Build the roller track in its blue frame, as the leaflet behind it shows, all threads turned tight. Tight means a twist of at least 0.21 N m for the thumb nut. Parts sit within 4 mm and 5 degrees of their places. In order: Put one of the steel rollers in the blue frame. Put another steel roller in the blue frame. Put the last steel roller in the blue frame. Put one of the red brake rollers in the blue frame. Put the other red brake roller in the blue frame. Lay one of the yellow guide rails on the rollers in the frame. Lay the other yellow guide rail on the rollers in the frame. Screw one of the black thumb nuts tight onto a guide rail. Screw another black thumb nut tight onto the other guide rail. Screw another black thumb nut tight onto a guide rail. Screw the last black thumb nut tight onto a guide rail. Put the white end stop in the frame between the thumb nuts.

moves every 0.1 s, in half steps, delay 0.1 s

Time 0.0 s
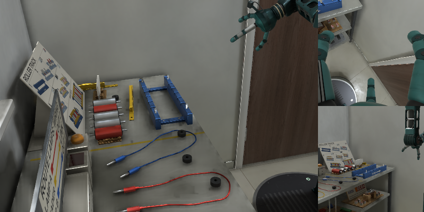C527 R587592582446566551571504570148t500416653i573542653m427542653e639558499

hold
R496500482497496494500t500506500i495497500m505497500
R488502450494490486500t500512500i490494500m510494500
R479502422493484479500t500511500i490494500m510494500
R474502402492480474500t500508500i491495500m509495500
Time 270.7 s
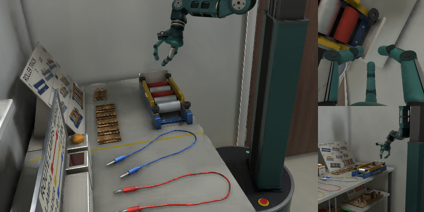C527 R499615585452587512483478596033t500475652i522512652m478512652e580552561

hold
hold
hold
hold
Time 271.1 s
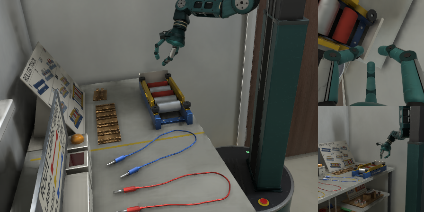C527 R499615585451587512483478596033t500475652i522512652m478512652e580552561

hold
hold
hold
R500500500
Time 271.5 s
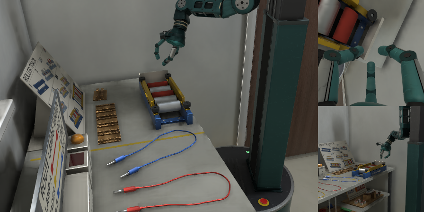C527 R499615585451587512483477596033t500475652i522512652m478512652e580552561

hold
hold
hold
hold
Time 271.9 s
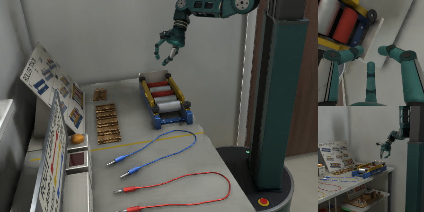C527 R499615585451587512483477596033t500475652i522512652m478512652e580552561

hold
hold
hold
hold
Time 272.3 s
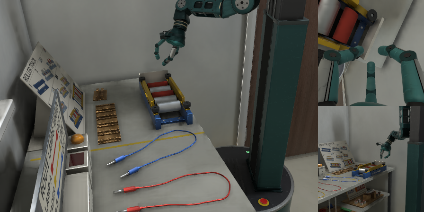C527 R499615585451587512483478596033t500475652i522512652m478512652e580552561

done
